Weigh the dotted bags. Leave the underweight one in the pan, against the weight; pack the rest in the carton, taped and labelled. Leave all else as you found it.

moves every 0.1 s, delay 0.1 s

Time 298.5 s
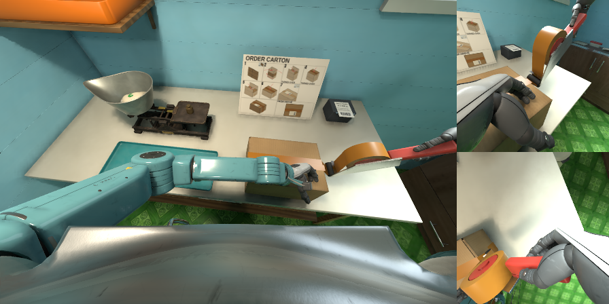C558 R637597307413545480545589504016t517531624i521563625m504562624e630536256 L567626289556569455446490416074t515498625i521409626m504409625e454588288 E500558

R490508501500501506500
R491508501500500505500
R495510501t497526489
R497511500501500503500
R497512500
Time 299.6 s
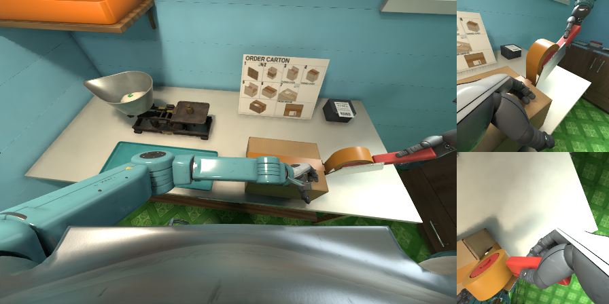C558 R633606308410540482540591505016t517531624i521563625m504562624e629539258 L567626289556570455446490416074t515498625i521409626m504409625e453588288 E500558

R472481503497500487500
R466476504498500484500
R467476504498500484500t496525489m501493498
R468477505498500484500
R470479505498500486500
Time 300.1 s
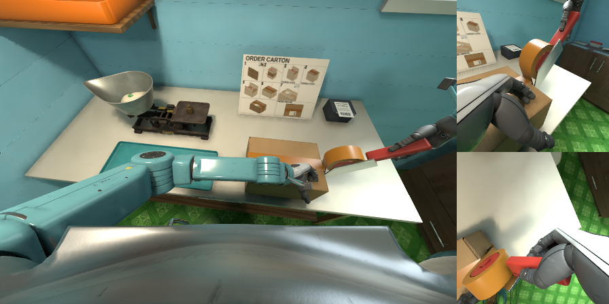C558 R621599309424562479563578501017t517531624i521563625m504562624e632536248 L567626289556570455446490416074t515498625i521409626m504409625e454588288 E500558

R481487503499500492500 Lm496499501
R492495501
hold
hold
R521489499502501502500
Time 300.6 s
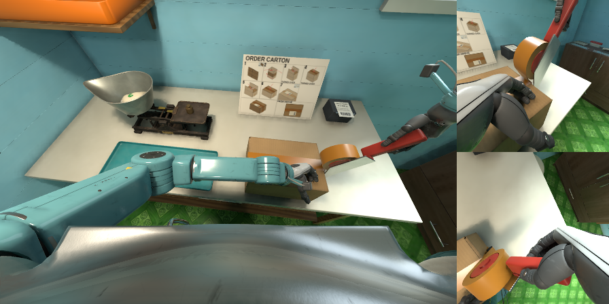C558 R614593310436573478575566500017t516531624i521563625m504562625e632534248 L567626289556570455446490416074t515498625i521409626m504409625e453588288 E500558

R542479501504502501500 L499508498
R550477512504503502500 L498496500
R546482526503502503500 L495482502m495500501e497486510
R532490540506498501500 L484470508
R515497548510494497500 L471466512m502501500
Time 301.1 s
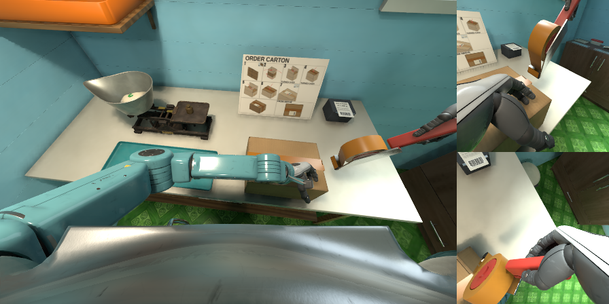C558 R633585316434573484574567501017t513531624i521562625m504563625e631532252 L565623289555570454447487416075t515498625i521409626m500408626e452586290 E500558

R492506546515491492500 L459470514500501500500m504501499
R473512540520490487500t501526490m500491497 L452475516503503500500t500499500i500502500
R463517536521492483500 L449480517508509501500t500497500i500504500m502504499e451473515
R458520534521496482500 L451484517514515501500m501505500e453465515
R456523534519501482500 L458490516518518501500t500497500i500504500m501505500
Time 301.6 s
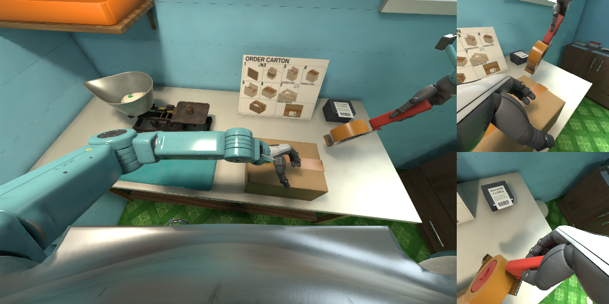C558 R629590339451587497583548529017t512531624i521561625m504563625e628531260 L544609297552573455442491419072t515497625i521410626m504410625e431576298 E500558

R455525534518507483500t504527490 L465496513519520501500t500497500i500504500m500505500
R455526533517511483500 L470498511520520501500t500497500i500504500m500505500
R458525530516512485500 L473499510520520501500t500497500i500504500m500505500
R473516519511508491500 L475501509520520502500t500497500i500504500m500505500
Rt506526490 L476502509520520502500t500497500i500505500m500505500
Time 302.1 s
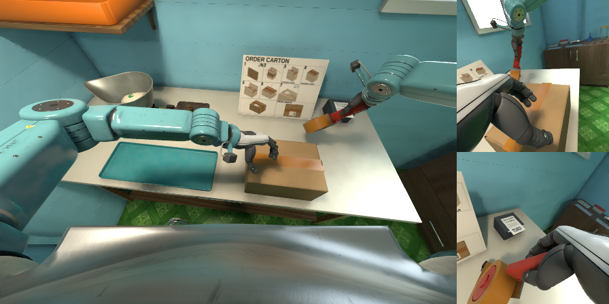C558 R609603356481595526595512528017t511531624i521561625m504564625e620533275 L526607304538586467420513442062t515493625i521416626m504417625e414560301 E500558

L476501508520520502500t500497500i500505500m500505500
L476501508520520501500t500496500i500505500m500505500
L475502509520520501500t500496500i500505500m500505500
Rt507526489m500490496 L476502508519519501500t500496500i500506500m500505500
L486501504512512501500t500495500i500506500m500505500
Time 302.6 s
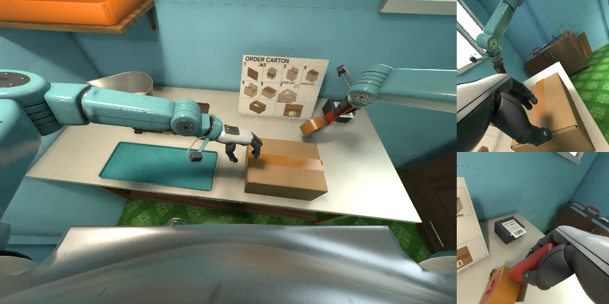C558 R605606359488594532597505523017t512531624i521561625m504564625e618534278 L512608310528596490405526483050t515488625i521423626m504425625e407547301 E500558

Lt500495500i500506500m500505500
Lt500495500i500506500m500505500
L499500500t500495500i500506500m500505500
L499500500t500494500i500506500m500505500
Lt500494500i500506500m500505500
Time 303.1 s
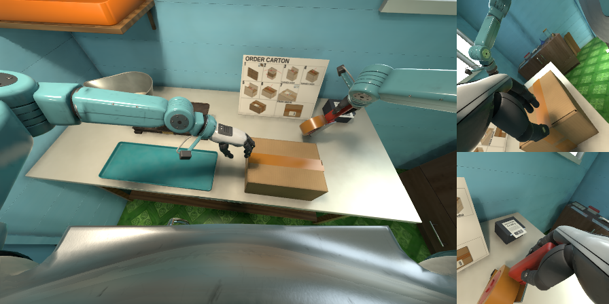C558 R605606359487594532597505524017t513531624i521561625m504563625e618534278 L507608312526596500404526500033t515481625i521433626m504433625e404547300 E500558

Rt506526490i499485494m501491497 Lt500494500i500506500m500505500
Lt500494500i500506500m500505500
R501499499500500500500 Lt500494500i500506500m500506500
Lt500494500i500507500m500506500
Lt500493500i500507500m500506500
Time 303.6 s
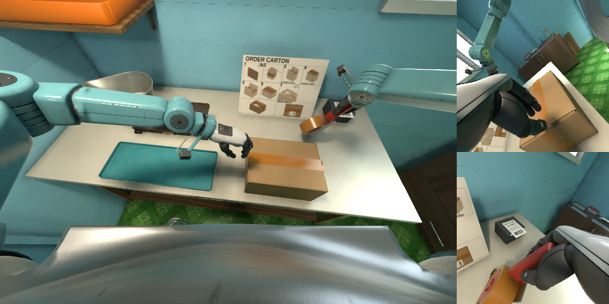C558 R605606359487594532597505524017t514531624i521561625m504563625e619534278 L507608312526597500403526500017t515473625i521442626m504440626e404547300 E500558

Lt500494499m500506499
Lt500493499
R500493500 Lt500494500i500502499m500503500
R500482500
R500481500 Lt500496500
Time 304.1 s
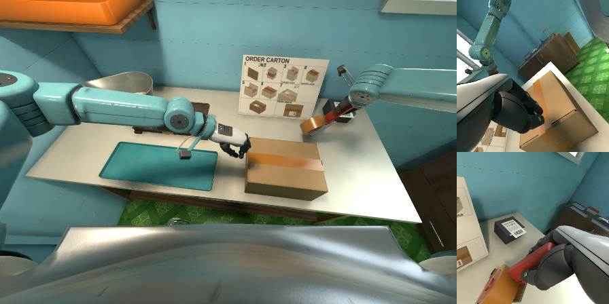C558 R605605359488594532597505524017t514531624i521561625m505563625e619534277 L507608312526597500403526500000t516463624i521450626m504449625e404547300 E500558

R500490499t506527490 Lt500498499i500501499
Lt500493498i500505499m500502499
Lt501488496i499509497m500504498
hold
Lt500498499i499503499m500500499 B500496498
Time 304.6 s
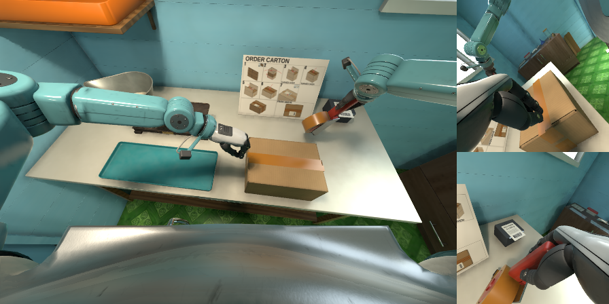C558 R605601359488594532597505524017t516531624i521562625m505563624e619532276 L507608312526597500403526500000t515459624i521450626m504451625e404547300 E500558

Lm500499500 B500484491
Li500502499 B499469483
B498456476
R505500499 B498448471
B498446470
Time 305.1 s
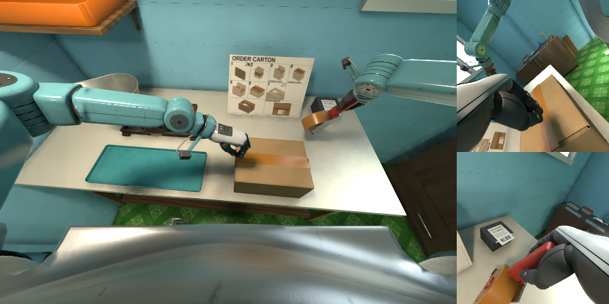C558 R605601359488594532597504524016t516531624i521562625m505562624e620532276 L507608312526596500404526500000t515459624i521449626m504451625e405547300 E500558

B498450472
B498459477
B499472484
B500488492
Li499503499
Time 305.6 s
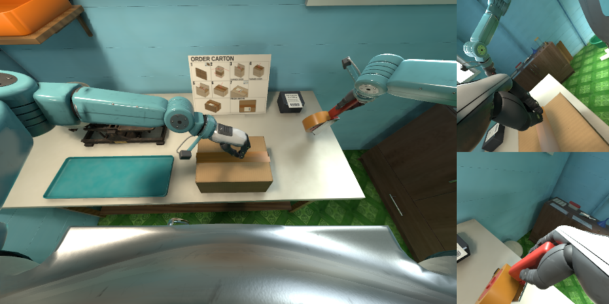C558 R605601359487594532597505524016t516531624i521562625m505562624e618532277 L507608312526597500403526500000t515459624i521449625m504450625e403547300 E500558

hold
hold
Li500503499
hold
hold
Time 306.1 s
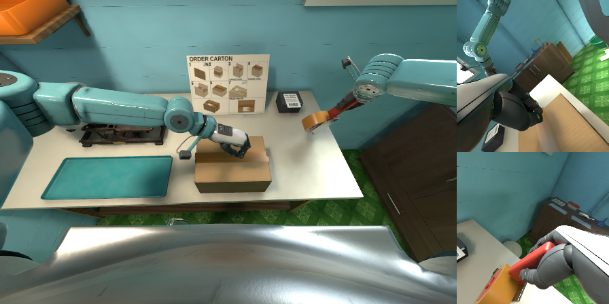C558 R605601359488594532597505524016t516531624i521562625m505562624e619532276 L507608312526597500403526500000t515459624i521449626m504450625e404547300 E500558

hold
hold
Ri499483494m500493498e503513497
Re505520494
Re504521494
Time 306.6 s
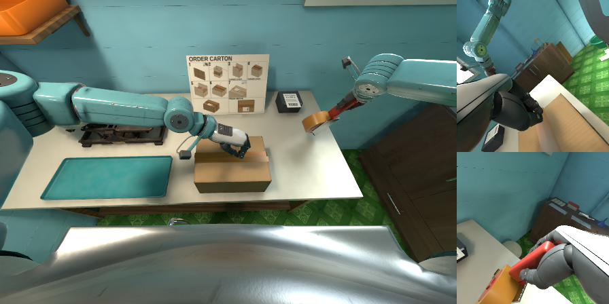C558 R605600359488594532597505524016t516531624i521562625m505562624e620534276 L507608312526597500403526500000t515459624i521449626m504450625e404547300 E500558

Re502519496
Re501519497
Re501520496
Re500521496
Rt503526490i499483493e499520497
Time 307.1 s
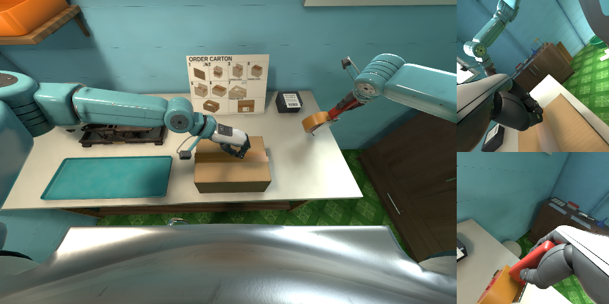C558 R605601359488594532597505524016t516531624i521562626m504563625e621545274 L507608312526597500403526500000t515459624i521449626m504450625e404547300 E500558

Re498519497
Re497520497
Re496521497
Re495522498
Re493522499
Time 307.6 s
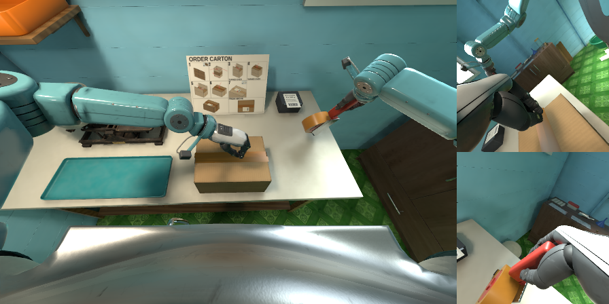C558 R605601359488594532597505524016t516531624i520562625m504563625e620557272 L507608312526597500403526500000t515459624i521449626m504450625e404547300 E500558

Re492523498
Re490524499
Re488524499
Re486524500
Re483525500
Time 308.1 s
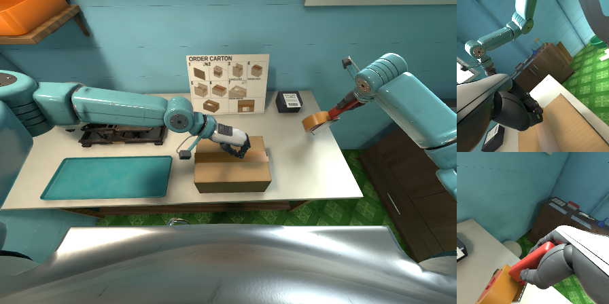C558 R605600359487594532597505524016t516531624i520562625m504563625e615569271 L507608312526597500403526500000t515459624i521449626m504450625e404547300 E500558

Re481525501
Re479524502
Re477524503
Re475522504
Re473521504
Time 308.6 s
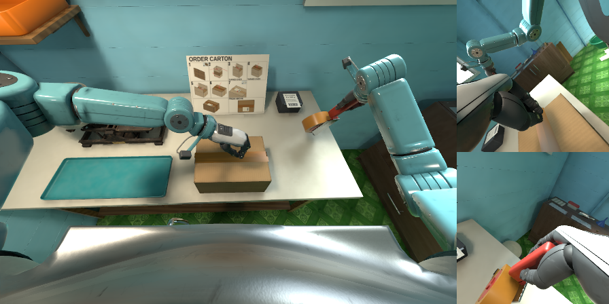C558 R605601359487594532597505524016t516531624i520562625m504563625e604583272 L507608312526597500403526500000t515459624i521449626m504450625e404547300 E500558

Re471519505
Re469517506
R497501509502500500500e473510508
R494505522505500501500
R493507529507500501500
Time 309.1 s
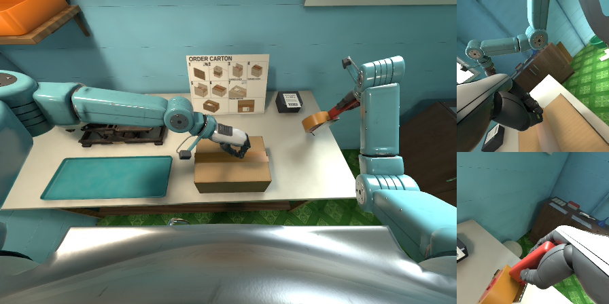C558 R605601361487594533597505524016t516531624i520562625m504563625e589592275 L507608312526597500403526500000t515459624i521449626m504450625e404547300 E500558

R493509530509500501500
R496511515511501502500
R500514493512500503500
R505516476514500503500
R507518468516500504500
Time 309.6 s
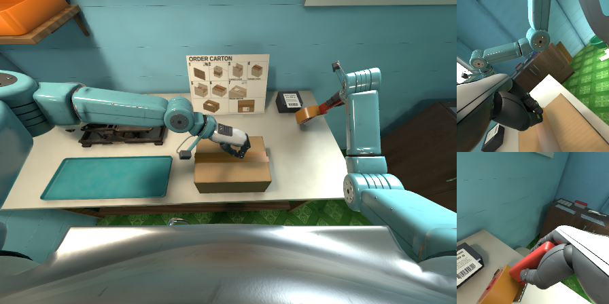C558 R603606371485588545597504524016t515531624i520562625m504563625e585595274 L507608312526597500403526500000t515459624i521449626m504450625e404547300 E500558

R508521465517500504500
R508522463518500504500e501521436
R507525464517500504500e497515437
R507528466516500504500e492511443
R507531468515500504500e487507450
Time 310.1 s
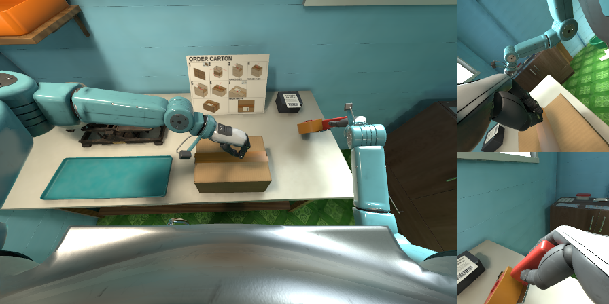C558 R607618353480567571597502525017t514531624i520562625m504563625e585608242 L507608312526596500404526500000t515459624i521449626m504450625e404547300 E500558

R506533470514500503500e484504457
R505533474513500503500e483502467
R505533477512500503500e483502477
R504532480510500503500m500490496e483502485
R502532483508500503500e485502492
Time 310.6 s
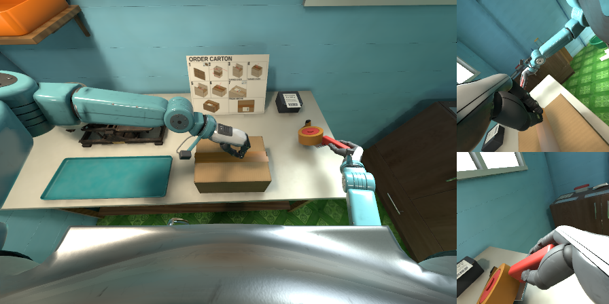C558 R610633339477548585597501526017t513531624i521561625m504564626e577610221 L507608312526596500404526500000t515459624i521449626m504450625e404547300 E500558

R502530487507500502500e488502499
R502527490507500502500
R501524493506500502500t509526490
R501523495504500502500
R501522496504500502500
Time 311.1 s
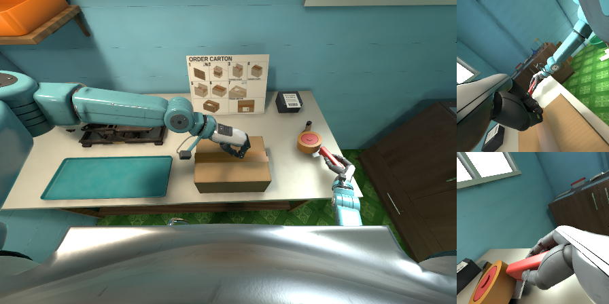C558 R611650331476531592597500525017t512531624i521561625m504564626e570611220 L507608312526597500403526500000t515459624i521449626m504450625e404547300 E500558

R502522495504500502500
R501517496503500502500
hold
hold
hold
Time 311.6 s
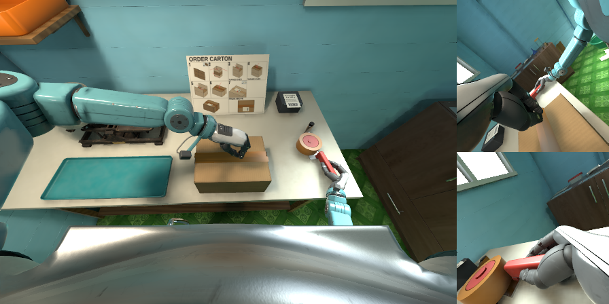C558 R612659329475524594597501525017t516531624i521561625m504562625e570612225 L507608312526597500403526500000t515459624i521449626m504450625e404547300 E500558

hold
hold
R499500500
R499500500500499499500
hold
hold
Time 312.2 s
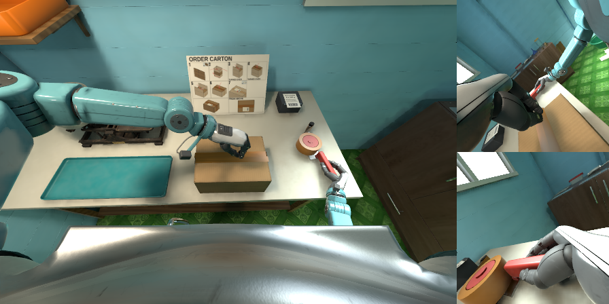C558 R612659329475524594597500526017t516531624i521562625m504562625e570612225 L507608312526597500403526500000t515459624i521449626m504450625e404547300 E500558

Rt503519494i500489497m500494498
Rt501506498i500497499m500498499
Rt500499500i500501500m500501500
Rt500499500m500501500
Rt500499500i500502500m500502500
R499500501t500498500i500502500m500503500
Rt500494500i500506500m500506500
Rt500490500i500510500m500509500
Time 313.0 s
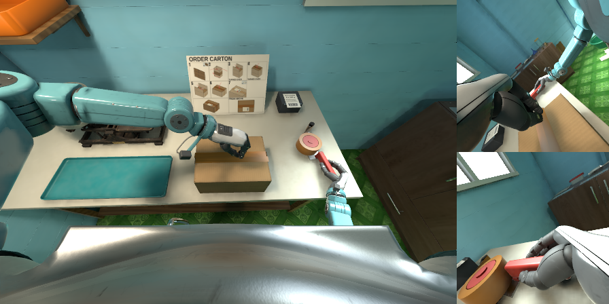C558 R611659329475524594597500526022t516528624i521565625m504565626e570612225 L507608312526597500403526500000t515459624i521449626m504450625e404547300 E500558

Rt500493500
Ri500505500
hold
hold
R501499498t500498500i500502500m500503500
R502493492t500497500i500503500
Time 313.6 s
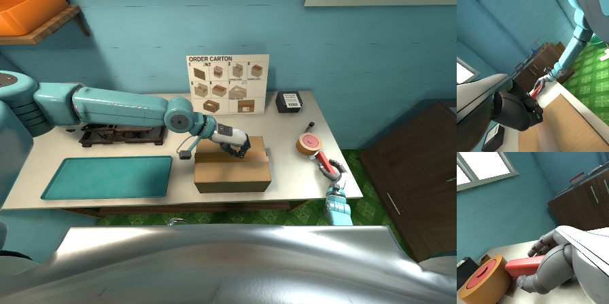C558 R611659329475525594597500526040t515519624i521574625m504574626e570612225 L507608312526597500403526500000t515459624i521449626m504450625e404547300 E500558

R503486487500501501500t500505500i500497500m500495500
R504477487501501502500m500494500
R505469491502503506500m500494500
R510467500503507515500t499500500m500499500
R513468507505511524500t500504499i500498500m500498499
